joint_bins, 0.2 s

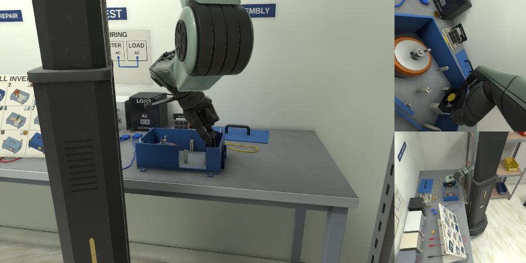R joints -94 -31 115 -43 -67 30, 209 216 90, 44 -24 -87, 44 90 -3, 35, tips 19 19 148, 19 93 150, 8 54 75, -14 52 67. Torso joints 830. Base. Camera -46 -611 381, 24 92 -30, 97 -25 0

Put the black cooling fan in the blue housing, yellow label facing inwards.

129 128 125 128 132 130 45 128 128 128 128 128 128 128 128 128 128 128 128 128 128 128 128
